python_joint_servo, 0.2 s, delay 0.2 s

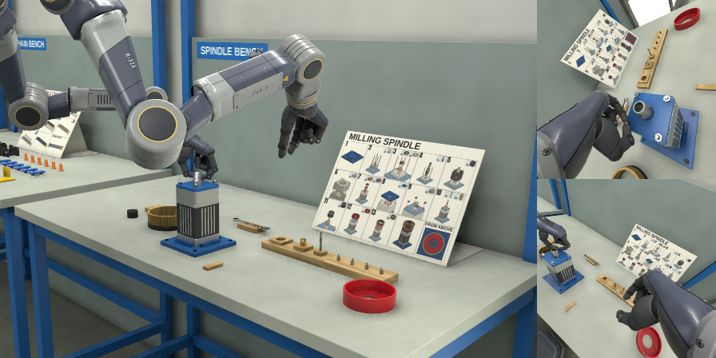R joints 77 40 -55 88 68 -84 -21, 465 -349 1153, -8 33 -94, 96 26 1, 12, tips 15 28 125, 15 66 125, 6 44 74, -10 40 66, -21 39 60. L joints 23 33 -59 71 36 -53 -14, 543 34 1010, 0 0 -100, -73 68 0, 0, tips 18 -37 105, 19 -56 108, 7 -45 63, -10 -43 56, -22 -42 51. Torso joints 843. Base. Camera -478 -1222 1382, 70 68 -22, 70 -71 1
right.servo_j([1.350, 0.698, -0.968, 1.536, 1.182, -1.469, -0.361])
right.gripper.move(0.012)
right.move_thumb(0.015, 0.028, 0.125)
right.move_index(0.015, 0.066, 0.125)
right.move_middle(0.006, 0.044, 0.074)
right.move_ring(-0.010, 0.040, 0.066)
right.move_little(-0.021, 0.039, 0.060)
left.servo_j([0.399, 0.574, -1.034, 1.234, 0.632, -0.927, -0.251])
left.gripper.move(0.000)
left.move_thumb(0.018, -0.037, 0.105)
left.move_index(0.019, -0.056, 0.108)
left.move_middle(0.007, -0.045, 0.063)
left.move_ring(-0.010, -0.043, 0.056)
left.move_little(-0.022, -0.042, 0.051)
torso.move(0.843)
base.move(0.000, 0.000, 0.000)

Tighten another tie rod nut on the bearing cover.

right.servo_j([1.350, 0.697, -0.968, 1.538, 1.182, -1.470, -0.360])
right.gripper.move(0.011)
right.move_middle(0.006, 0.044, 0.075)
right.move_little(-0.021, 0.039, 0.059)
left.servo_j([0.257, 0.833, -1.008, 0.825, 1.308, -1.156, -1.291])
left.move_thumb(0.019, -0.046, 0.100)
left.move_index(0.021, -0.045, 0.101)
left.move_middle(0.007, -0.044, 0.063)
left.move_ring(-0.011, -0.044, 0.055)
